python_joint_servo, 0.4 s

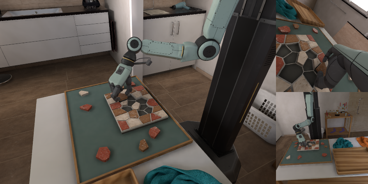R joints 24 2 96 31 -76 -56, 538 -77 44, 1 1 -100, 86 51 2, 25, tips 22 26 129, 22 86 131, 8 54 76, -14 52 68. Torso joints 693. Base. Camera 713 590 554, -30 -77 -57, -93 37 -1
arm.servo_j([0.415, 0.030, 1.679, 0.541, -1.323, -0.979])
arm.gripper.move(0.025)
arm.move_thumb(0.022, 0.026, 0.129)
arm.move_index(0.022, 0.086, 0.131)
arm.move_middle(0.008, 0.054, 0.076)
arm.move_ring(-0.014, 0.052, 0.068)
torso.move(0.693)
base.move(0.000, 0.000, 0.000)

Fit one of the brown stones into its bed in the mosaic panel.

arm.servo_j([0.409, 0.025, 1.660, 0.530, -1.289, -0.975])
arm.gripper.move(0.010)
arm.move_thumb(0.023, 0.035, 0.126)
arm.move_index(0.024, 0.076, 0.128)
base.move(0.000, 0.000, -0.001)
